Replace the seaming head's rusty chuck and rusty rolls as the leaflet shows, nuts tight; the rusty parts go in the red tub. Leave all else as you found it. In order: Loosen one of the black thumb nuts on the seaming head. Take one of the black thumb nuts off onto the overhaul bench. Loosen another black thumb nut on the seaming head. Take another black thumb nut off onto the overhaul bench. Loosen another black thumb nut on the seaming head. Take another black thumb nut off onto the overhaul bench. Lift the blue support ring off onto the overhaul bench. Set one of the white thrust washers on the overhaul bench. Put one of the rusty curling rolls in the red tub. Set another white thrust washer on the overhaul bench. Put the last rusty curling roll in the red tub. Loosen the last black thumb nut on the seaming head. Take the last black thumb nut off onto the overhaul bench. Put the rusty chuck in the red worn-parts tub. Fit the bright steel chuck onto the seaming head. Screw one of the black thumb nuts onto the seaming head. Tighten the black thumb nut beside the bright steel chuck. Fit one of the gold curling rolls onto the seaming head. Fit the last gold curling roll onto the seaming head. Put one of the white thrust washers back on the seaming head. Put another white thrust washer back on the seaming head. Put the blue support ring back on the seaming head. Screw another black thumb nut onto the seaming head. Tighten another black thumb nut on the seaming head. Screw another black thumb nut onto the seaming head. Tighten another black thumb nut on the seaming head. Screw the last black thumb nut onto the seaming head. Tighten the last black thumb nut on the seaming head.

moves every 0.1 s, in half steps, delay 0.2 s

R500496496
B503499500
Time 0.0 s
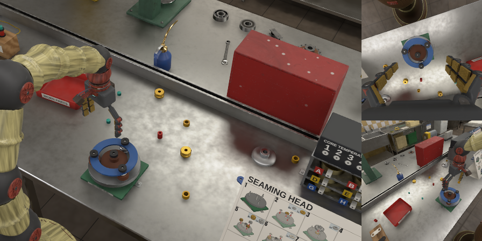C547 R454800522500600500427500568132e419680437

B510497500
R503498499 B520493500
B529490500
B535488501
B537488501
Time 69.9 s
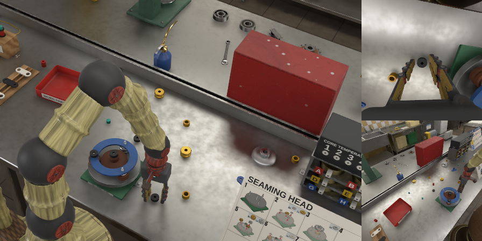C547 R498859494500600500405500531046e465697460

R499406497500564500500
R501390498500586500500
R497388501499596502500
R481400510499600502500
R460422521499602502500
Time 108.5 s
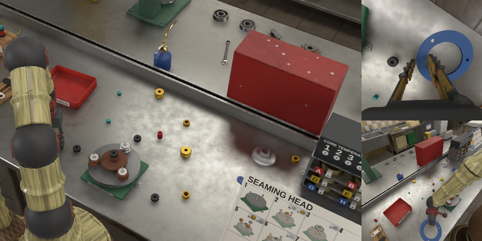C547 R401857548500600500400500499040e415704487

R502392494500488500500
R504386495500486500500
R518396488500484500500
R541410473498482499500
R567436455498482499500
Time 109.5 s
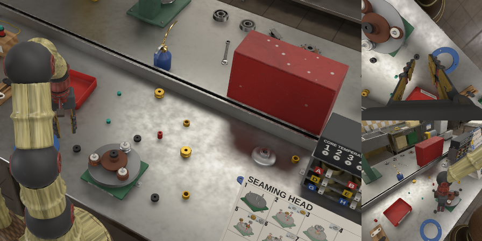C547 R423825535499600501403499475040e428685458

R596498437501486498500
R596498437501486498500
R596498437499486497500
R596498437499486497500
R596500437499486497500
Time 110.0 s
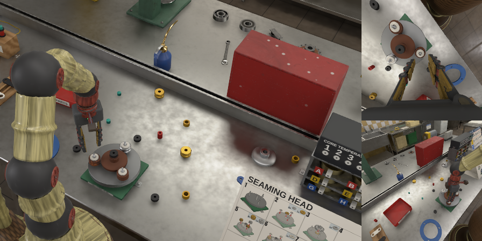C547 R444825522499600501407499464040e433683449

R596498437499486497500
R584510445499486497500
R564532457499486497500
R539550472497488497500
R517552485
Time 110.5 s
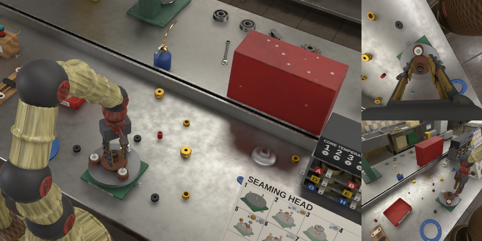C547 R468828508498600501412499452040e438682443

R505542493
R500530496
R500518496
R500508496
hold
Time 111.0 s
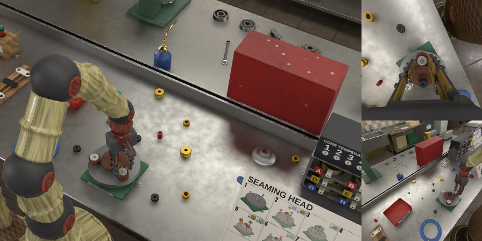C547 R470838507500600500414499449040e442685450

hold
R501498496500500500479
hold
Re503494510
R499496497
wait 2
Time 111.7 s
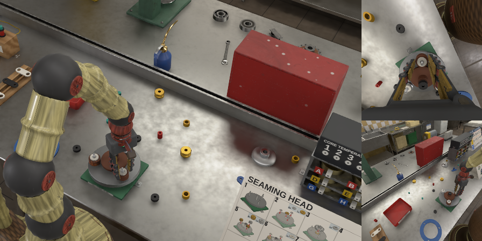C547 R470838507500600500414500449040e443685451

hold
hold
hold
hold
hold
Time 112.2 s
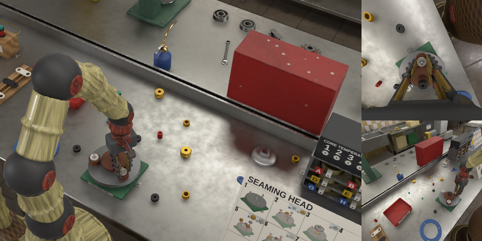C547 R470838507500600500414500449028e443685451

hold
hold
hold
R501476498
R503452499
R511432500
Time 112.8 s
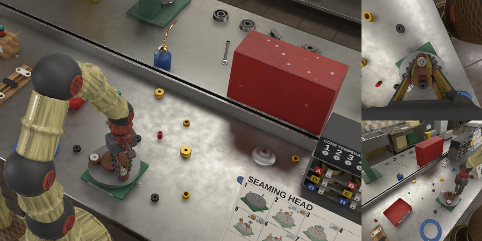C547 R470838506500600500414500449028e442685450

R526432500
R563454503500500500500
R598478508
R619498510
R620506511
